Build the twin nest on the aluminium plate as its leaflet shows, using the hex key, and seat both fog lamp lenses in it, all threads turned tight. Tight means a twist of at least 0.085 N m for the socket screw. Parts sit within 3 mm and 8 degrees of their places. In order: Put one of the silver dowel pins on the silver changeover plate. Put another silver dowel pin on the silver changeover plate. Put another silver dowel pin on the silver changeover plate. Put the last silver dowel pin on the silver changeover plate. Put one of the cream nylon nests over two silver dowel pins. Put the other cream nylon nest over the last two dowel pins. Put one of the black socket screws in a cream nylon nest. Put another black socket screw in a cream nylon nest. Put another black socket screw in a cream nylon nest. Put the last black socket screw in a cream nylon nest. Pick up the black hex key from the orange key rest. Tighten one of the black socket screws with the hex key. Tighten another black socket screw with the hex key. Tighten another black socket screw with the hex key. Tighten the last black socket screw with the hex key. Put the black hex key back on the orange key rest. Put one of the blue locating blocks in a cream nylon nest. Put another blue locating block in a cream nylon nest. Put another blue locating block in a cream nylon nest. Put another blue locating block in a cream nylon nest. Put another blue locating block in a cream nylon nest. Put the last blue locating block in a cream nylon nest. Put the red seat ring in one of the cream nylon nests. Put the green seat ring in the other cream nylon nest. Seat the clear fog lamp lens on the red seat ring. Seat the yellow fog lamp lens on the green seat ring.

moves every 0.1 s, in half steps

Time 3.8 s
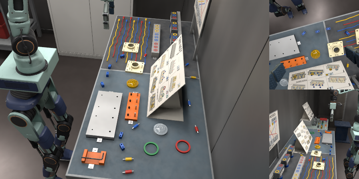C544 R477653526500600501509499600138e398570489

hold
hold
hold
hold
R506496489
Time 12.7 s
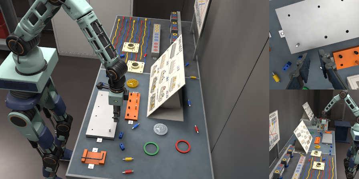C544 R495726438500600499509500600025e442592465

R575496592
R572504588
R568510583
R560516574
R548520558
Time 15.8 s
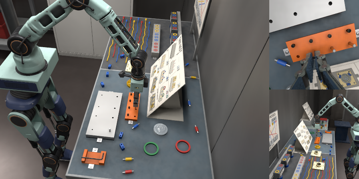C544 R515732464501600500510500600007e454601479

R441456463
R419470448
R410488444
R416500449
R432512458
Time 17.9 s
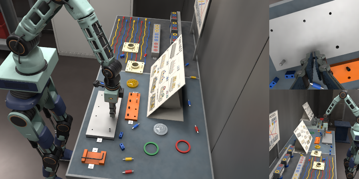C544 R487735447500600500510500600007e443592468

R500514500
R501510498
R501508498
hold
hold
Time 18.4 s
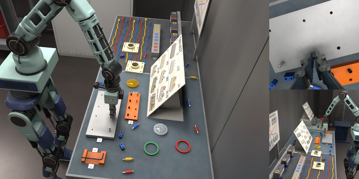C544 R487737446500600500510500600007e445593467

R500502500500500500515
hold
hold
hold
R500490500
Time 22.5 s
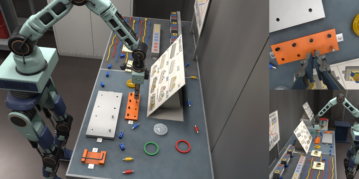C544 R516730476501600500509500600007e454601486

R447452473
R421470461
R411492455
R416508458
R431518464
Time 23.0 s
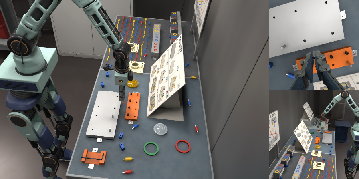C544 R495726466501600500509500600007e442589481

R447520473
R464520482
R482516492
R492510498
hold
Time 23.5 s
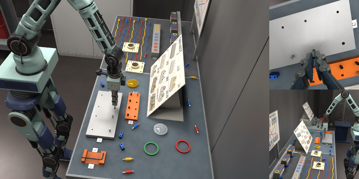C544 R488730462500600500509500600007e441588478

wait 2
R500502500
R500504500
R498506499
R500510500
R500512500
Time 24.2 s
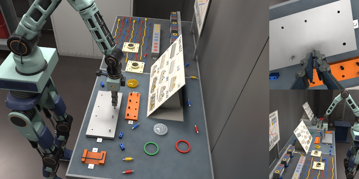C544 R488732462500600500509500600007e442589478

R500514500
R500514500
R500514500
R500514500
R500514500
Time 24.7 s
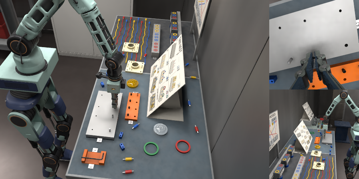C544 R488735462500600500509500600007e444591477

R500510500
R500506500
R500504500
hold
hold
R500502500500500500515
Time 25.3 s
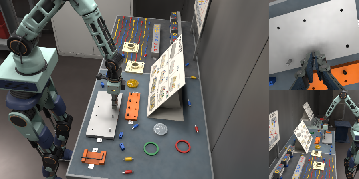C544 R488737462500600500509500600007e445592477

hold
hold
hold
hold
hold
R500492500
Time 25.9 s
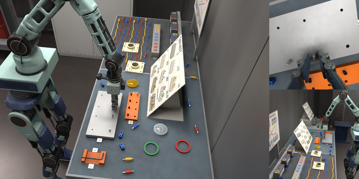C544 R488737462500600500509500600022e445592477

R500478500
R511460509
R528448524
R553456545500500500503
R575472567
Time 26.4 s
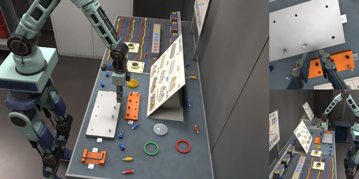C544 R496726469501600500509500600025e441589481

R587492578
R588506576
R576514565
R560520553
R540524536
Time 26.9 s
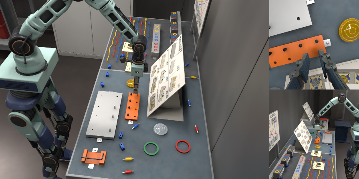C544 R516729487499600500509500600025e452599491

R523524520
R511518509
hold
hold
hold
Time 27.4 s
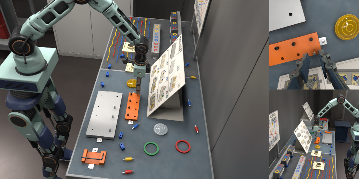C544 R518732489500600500509500600025e454602492

hold
R499514502
R498526504
R499528502
R500520500
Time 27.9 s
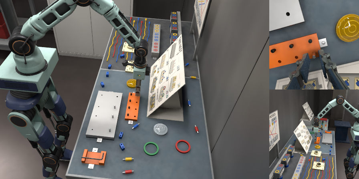C544 R518737490500600500509500600025e456604493

R500512500
hold
hold
R500498500499500502475
hold
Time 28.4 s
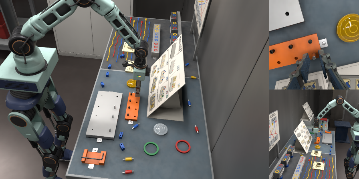C544 R518738490500600500509500600023e457606493

hold
hold
hold
hold
hold
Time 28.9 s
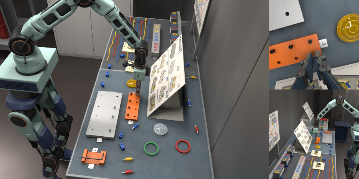C544 R518738490499600500509500600007e457606493

hold
R500484500
R496466498
R480446496
R456438492
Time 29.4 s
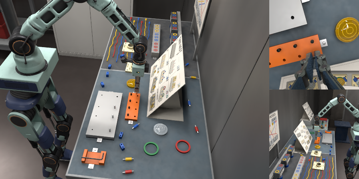C544 R515729489500600500509500600007e453601492

R424456485
R399486481
R400510479
R420520483
R451524489
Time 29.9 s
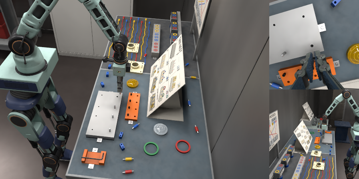C544 R492728484500600500509500600007e440588489

R473522494
R489514499
hold
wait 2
R499500502
R501502503
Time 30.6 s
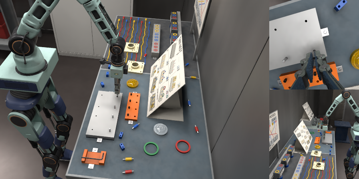C544 R490731484499600500509500600007e441589489

R501506503
R499508502
R500510500
R500512500
R500514500
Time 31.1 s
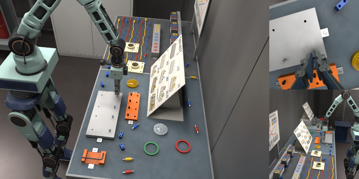C544 R490733484499600500509500600007e443590489

R500514500
R500514500
R500514500
R500510500
R500506500
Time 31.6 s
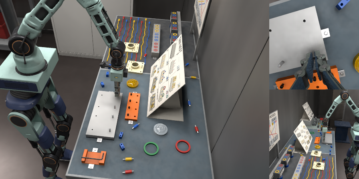C544 R490736484500600500509500600007e445592489

R500504500
hold
hold
R500502500500500500515
hold
hold
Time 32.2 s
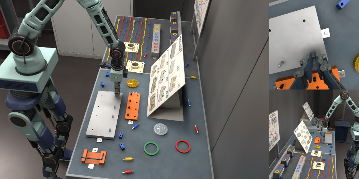C544 R490737484500600500509500600015e445592489

hold
hold
hold
R500492500
R500476500
R503464515500498500500
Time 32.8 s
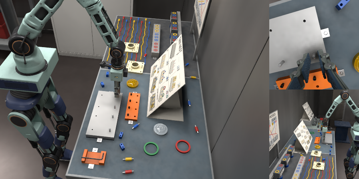C544 R490735484500600500509500600022e444591489

R508458543500494500500
R512462577502486501540
R515468604504472500540
R517478619505462498540
R518484624506456497540
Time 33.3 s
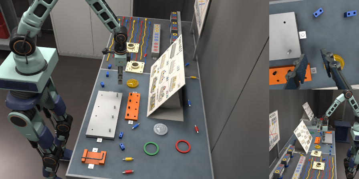C544 R493725506500600502490498599043e439588497

R517488626508452498540
R518490624508450498540e507516536
R519492623506450497540e511520538
R518494624507450495540
R517496622507450495528
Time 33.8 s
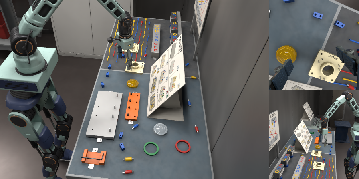C544 R498723540500600508446494584114e441592506

R517496622508450493500
R517498626508448493500
R517500622508450493500
R518502624509450491500
R518506624508450490500
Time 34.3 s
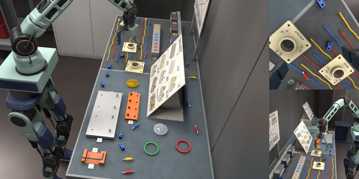C544 R502722573501599515413493549128e447603516

R517508622508454490500
R517512619508458490500
R515516604506466489500
R512520586505472491500
R508522559505482496500
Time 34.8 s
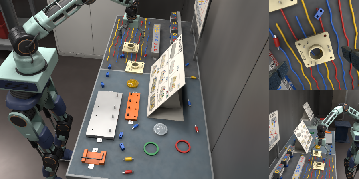C544 R506726603502598519401499514128e452620530

R507522533
R503518515
hold
R500500500501500498500
hold
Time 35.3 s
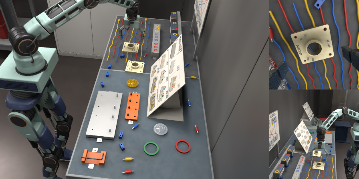C544 R507729607502598521401500510128e453625532

hold
R499510497
R497522496
R497532496
R497538496
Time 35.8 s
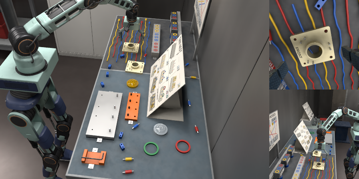C544 R506733607502598521401500511128e453627533

R496540498
R497540501
R499538506
R501534507
R502524505
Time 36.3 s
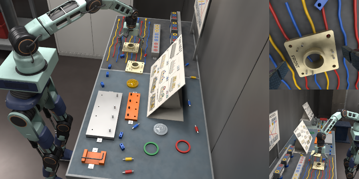C544 R506743608502598521401500511128e455633534

R501516503
hold
R500504500
hold
R500500500500500500466
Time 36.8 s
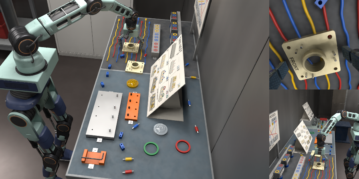C544 R506746608502598521401500511128e455635535

hold
hold
hold
hold
hold
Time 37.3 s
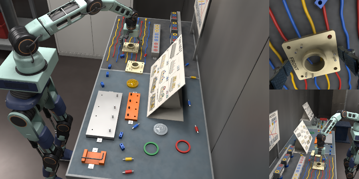C544 R506745608502598521401500511110e455635535

hold
hold
R501486498
R498466495500502500500
R495440479500506500500
R492424457498514504500
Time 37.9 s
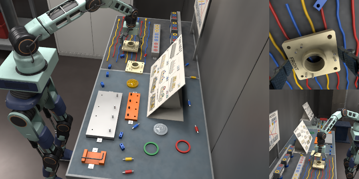C544 R506739606503598521401500513110e454628533

R486428430495534509500
R481442410493552512500
R479458402493562512500
R479468397491566511500
R479476397489568512500
